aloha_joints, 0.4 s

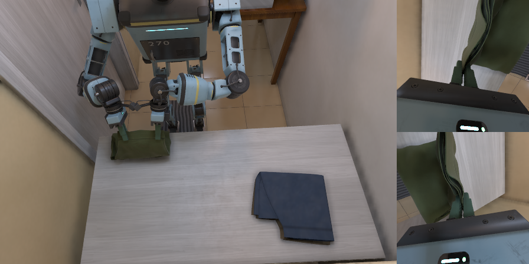R joints 55 29 -25 123 34 -102 -51, 519 -201 183, 54 15 -83, 84 -1 55, 5. L joints 91 7 -75 99 38 -93 -10, 524 -65 185, 55 -14 -83, -83 -1 -55, 7. Torso joints 444. Base. Camera 1024 109 1153, -46 -1 -89, 5 100 -3
[1.590, 0.117, -1.303, 1.729, 0.664, -1.617, -0.182, 0.06, 0.954, 0.500, -0.431, 2.150, 0.587, -1.787, -0.891, 0.05, 0.444, 0.000, 0.000, 0.000]

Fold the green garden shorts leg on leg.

[1.548, 0.090, -1.285, 1.538, 0.751, -1.526, -0.294, 0.07, 0.982, 0.465, -0.468, 1.951, 0.625, -1.761, -0.939, 0.00, 0.444, 0.000, 0.000, 0.000]
